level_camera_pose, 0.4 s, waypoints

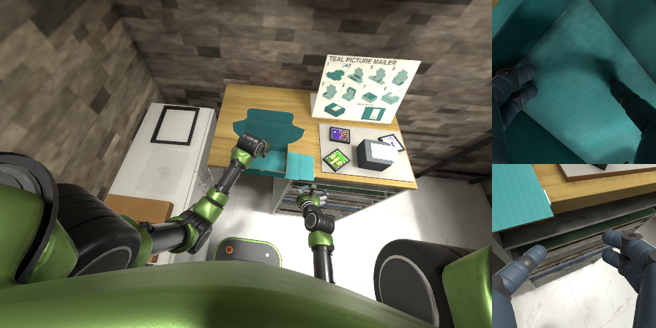R 311 817 285, 54 58 61, 84 -28 -47, 59, tips 0 -38 145, 12 37 146, -12 38 146. L 44 793 440, -13 98 14, 84 4 54, 78, tips 0 48 145, 12 -47 147, -12 -47 147. Base. Camera 815, 0 89 46, 100 0 0
R578704321554558561584472453059t500500500i500500500m500500500 L511698360487598514584504554078t500500500i500500500m500500500 B500500500

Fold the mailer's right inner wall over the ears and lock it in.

Rm500501500 L511702360487598514584503555080t500501500i500499500m500499500
